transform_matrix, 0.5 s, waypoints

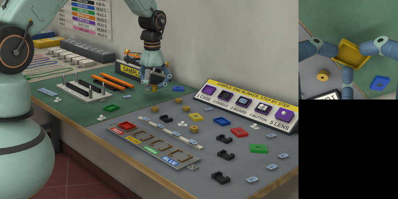R 523 74 841, 0 0 -100, 86 50 0, 35, tips 0 -24 132, 23 12 133, -24 12 133. Base. Camera -369 -965 1327, 60 71 -36, 76 -65 0
matrix: -0.505 0.863 0.000 0.523 0.863 0.505 0.002 0.074 0.002 0.001 -1.000 0.841; gripper: 0.035; thumb: 0.000 -0.024 0.132; index: 0.023 0.012 0.133; middle: -0.024 0.012 0.133
base: 0.000 0.000 0.000

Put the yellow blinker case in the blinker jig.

matrix: -0.893 0.450 -0.008 0.394 0.450 0.893 -0.002 -0.056 0.006 -0.005 -1.000 0.853; gripper: 0.020; index: 0.018 0.011 0.131; middle: -0.019 0.011 0.131
